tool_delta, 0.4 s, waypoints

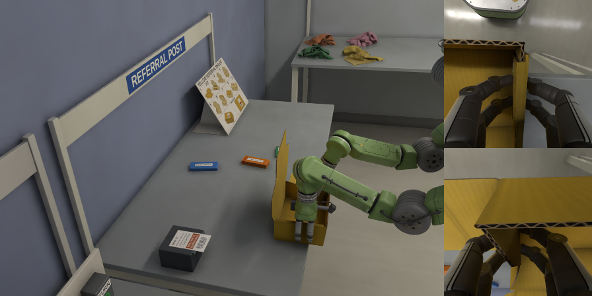R 262 932 1266, -41 91 11, -26 0 -97, 0, tips 17 -7 145, 18 6 146, -18 6 145, -18 -6 145. L 216 937 1043, -2 100 -7, -26 -7 -96, 4, tips 19 8 144, 18 -12 143, -18 -12 144, -18 7 143. Base. Camera 1763, -3 49 87, 100 6 0

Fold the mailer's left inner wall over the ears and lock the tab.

R505500507500501500500t500522486i501471483m501469480r501531480 L502498510485500500496t500486493i500521490m500522489r500478488
